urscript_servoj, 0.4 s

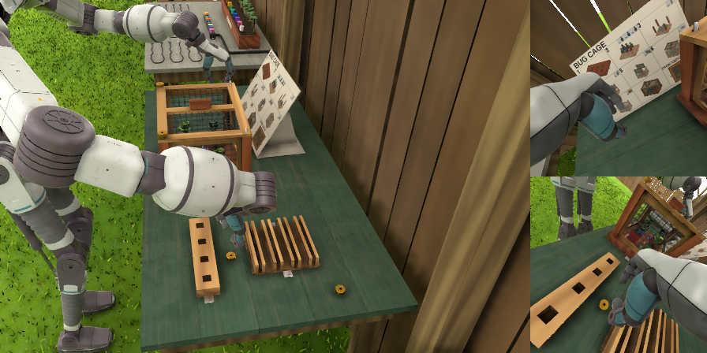R joints 71 61 -91 74 124 -70 -107, 578 -439 78, -1 1 -100, -26 97 1, 23, tips 24 28 133, 25 89 135, 9 54 93. L joints 28 57 -28 109 39 -64 35, 641 373 177, 1 0 -100, -100 0 -1, 34, tips 21 -31 153, 34 -85 155, 9 -85 155. Torso joints 565. Base. Camera 456 -1369 939, 18 80 -58, 98 -20 3
servoj([1.2394, 1.0678, -1.5822, 1.2979, 2.1701, -1.2161, -1.8660]) # right
rq_move(205) # right
set_thumb([0.024, 0.028, 0.133]) # right
set_index([0.025, 0.089, 0.135]) # right
set_middle([0.009, 0.054, 0.093]) # right
servoj([0.4877, 0.9898, -0.4956, 1.9107, 0.6720, -1.1254, 0.6183]) # left
rq_move(182) # left
set_thumb([0.021, -0.031, 0.153]) # left
set_index([0.034, -0.085, 0.155]) # left
set_middle([0.009, -0.085, 0.155]) # left
set_torso([0.565])
set_base([0.000, 0.000, 0.0000])

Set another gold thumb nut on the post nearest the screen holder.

servoj([1.2227, 1.0560, -1.5816, 1.2497, 2.1779, -1.2148, -1.9052]) # right
rq_move(206) # right
set_thumb([0.024, 0.027, 0.134]) # right
set_middle([0.009, 0.054, 0.092]) # right
servoj([0.4875, 0.9890, -0.4965, 1.9093, 0.6725, -1.1255, 0.6177]) # left
rq_move(181) # left
set_thumb([0.022, -0.031, 0.153]) # left
set_base([0.000, 0.000, -0.0001])
